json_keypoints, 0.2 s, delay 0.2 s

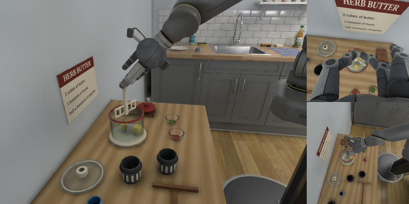R 616 462 238, 63 26 -73, 43 -90 5, 8, tips 0 -15 175, 30 99 175, 0 16 177, -30 99 175. Base. Camera 203 935 468, 48 -76 -45, -84 -54 0
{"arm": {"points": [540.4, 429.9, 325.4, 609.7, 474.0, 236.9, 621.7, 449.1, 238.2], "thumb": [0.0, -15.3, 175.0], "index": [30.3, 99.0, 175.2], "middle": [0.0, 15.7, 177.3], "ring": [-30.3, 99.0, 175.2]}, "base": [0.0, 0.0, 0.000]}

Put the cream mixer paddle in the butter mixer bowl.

{"arm": {"points": [539.7, 433.8, 281.8, 612.3, 470.2, 192.9, 620.0, 451.7, 194.0], "thumb": [0.0, -0.5, 168.9], "index": [30.3, 98.9, 175.2], "middle": [0.0, -8.8, 166.1], "ring": [-30.3, 98.9, 175.2]}, "base": [0.1, 0.0, 0.000]}
